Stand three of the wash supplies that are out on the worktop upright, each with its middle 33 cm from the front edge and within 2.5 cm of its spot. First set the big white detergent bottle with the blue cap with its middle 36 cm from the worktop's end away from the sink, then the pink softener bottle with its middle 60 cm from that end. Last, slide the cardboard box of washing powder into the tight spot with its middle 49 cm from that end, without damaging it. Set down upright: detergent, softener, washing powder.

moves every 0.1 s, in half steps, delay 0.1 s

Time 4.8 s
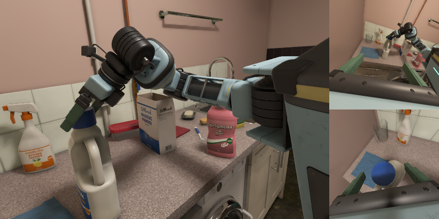C517 R443534359430571507510500600110e509526420 L508515240444518581581493558110e566576184

R487512501
R493506500
hold
hold
hold
R502500501500500500460
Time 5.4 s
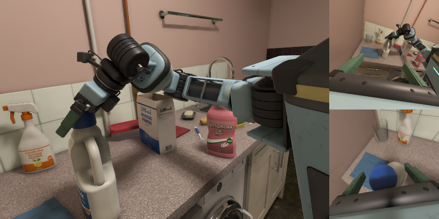C517 R440537359430571506510500600110e509527421 L508515240444518581581493558110e566576184

R500500500500500500460
R500500500500500500460
R500500500500500500460
R500500500500500500460
R500500500500500500460
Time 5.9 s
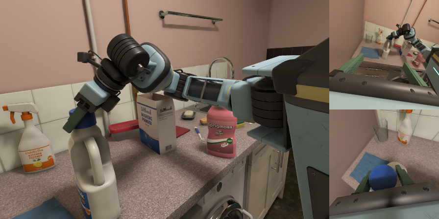C517 R440537359430571506509500600057e509527421 L508515240444518581581493558110e566576184

R502500501500500500490
R502500501500500500490
R502500501500500500490
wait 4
R502492501 L502492501e510488490
R503472502500500503500e500490497 L505474503499500502500e527460472
R505446503499500504500e499482494 L508454503498500503500e542432466
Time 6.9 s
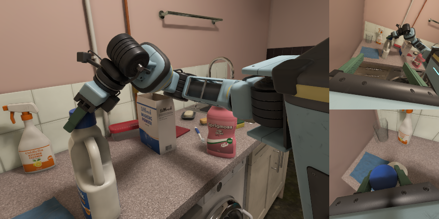C517 R440537359430571506509500600056e509527420 L508514240444518581581493558110e567575183

R506420502498502506500e498472489 L510444500499500504500e546418469
R514406498e493468483 L510446497e546420476
R513426495e496474482 L505460496e544432487
R507450497498500499500e502480484 L500472497501500498500e545440495
R500482497501500498500e505490486 L493496495501500496500e547456499
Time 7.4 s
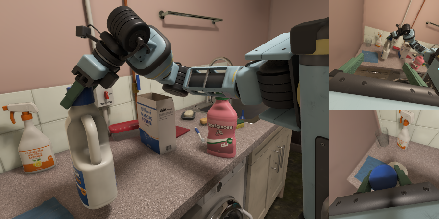C517 R441521360428570507510501600056e509520418 L510499241443517580581496558110e578555175

R498498496502500497500e503504490 L492512494502500494500e532480496
Re497510493 Le512498496
R505490496
R508476499
hold
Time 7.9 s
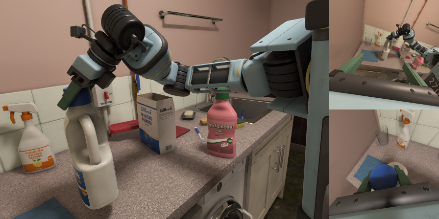C517 R440523359430571507510499600056e509521415 L507500240444519581581492558110e584549175

hold
hold
hold
hold
hold
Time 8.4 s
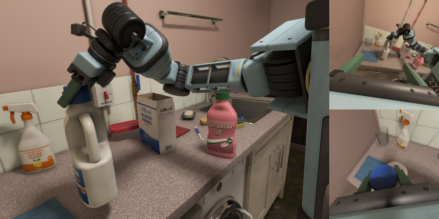C517 R440522359430571507510500600056e509520415 L508500240444519581581493558110e584549175

R507486500
R500486507
R490484517500498500500
R474484533500496500500
R461484548500494503500
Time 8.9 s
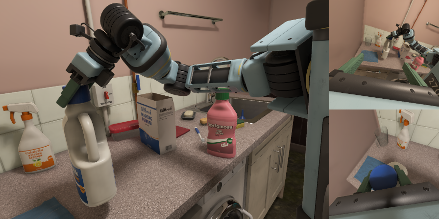C517 R438522361430571506509500600056e510520416 L508500240444519581581493558110e584549175

R447484561500488503500
R440482568502484501500
R440484568502484501500
R443484563500484503500
R458486549499488502500
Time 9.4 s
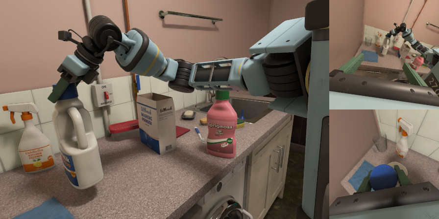C517 R421522378430571499497500600056e515518421 L508500241444519581581493558110e584549175

R473494535499492502500
R486516520498494499500
R495536511498496499500
R500540503
R506530499499498502500
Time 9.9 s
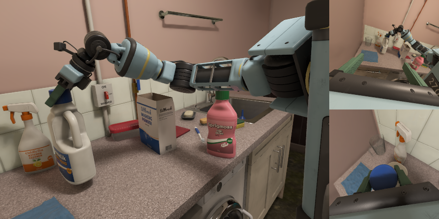C517 R412530387430571493490500599056e516520421 L508500241444519581581493558110e584549175

R508510496
R510498497
R510490497
hold
R507492497
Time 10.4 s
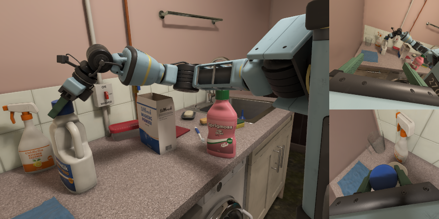C517 R412536388430571492489500599056e518520423 L508499240444519581581493558110e584549175

hold
R504502498500500500540
R504502498500500500540
R506510499502500497540
R501510498501500498531
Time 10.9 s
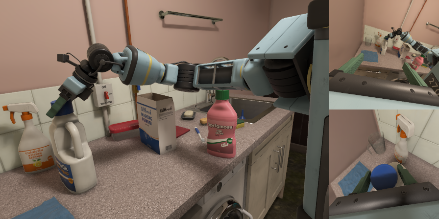C517 R412536387429570492489500599079e518520423 L508500240444518581581493558110e584549175

L499498502
hold
R502496501
R502484501
R502468501
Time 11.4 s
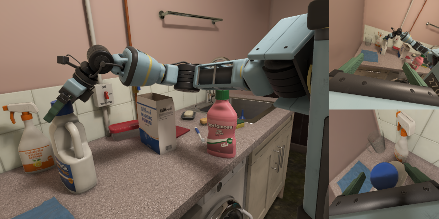C517 R412537387429570492489500599110e518520423 L508500240444518581581493558110e584549175

R508444506
R522424513
R545418522
R564426531
R581440535
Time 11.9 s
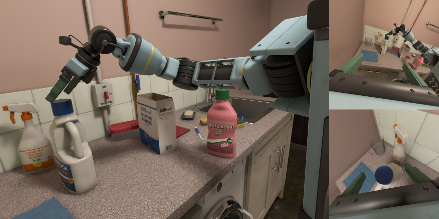C517 R417522390429570492489500599110e519516424 L508500240444518581581493558110e584549175

R589456536
R595468535e610426549
R599478533498502499500
R597486532500508497500
R594492530499516494500
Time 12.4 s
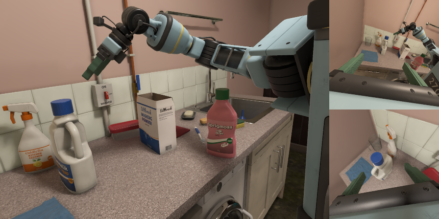C517 R442510400429570493490500599110e545499437 L508500240444518581581493558110e584549175

R578498526499526494500
R561500521500534497500
R551502519500536497500
R549502518498538496500
R549502518498538496500
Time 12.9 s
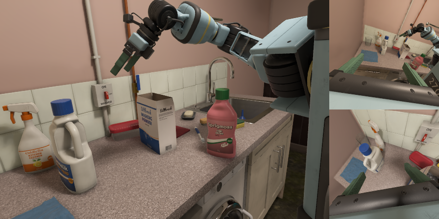C517 R462510407432573511516500599110e565489438 L508500240444518581581493558110e584549175

R550502516500536497500e516486494
R548502515500536497500
R550502513498538496500
R551504514498538496500
R552506513500536497500
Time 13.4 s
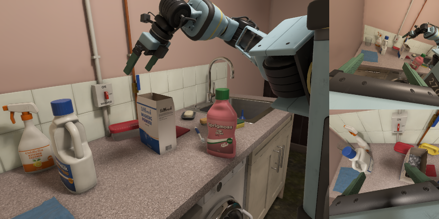C517 R476511411442575533550500587110e570484437 L508500240444518581581493558110e584549175

R554506511500536497500
R554506511497538498500
R551506511497538498500
R550506509500538497500
R550506509500538497500
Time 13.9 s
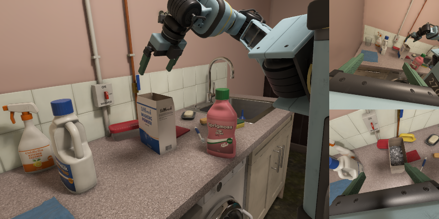C517 R490512414458576549577500564110e574478434 L508500240444518581581493558110e584549175

R551506507498536499500
R551506507500536500500e521462478
R550508506500538500500e520452472
R549508503500538500500
R547508504500538500500
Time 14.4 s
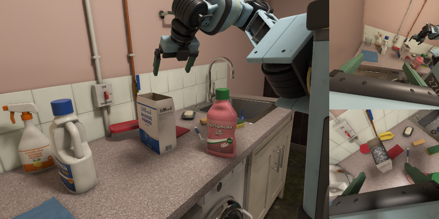C517 R505514417479576561595500532110e578470430 L508500240444518581581493558110e584549175

R548508505498538499500
R547508504498538499500
R546508501500538500500
R544510500500536500500
R542510500500536500500
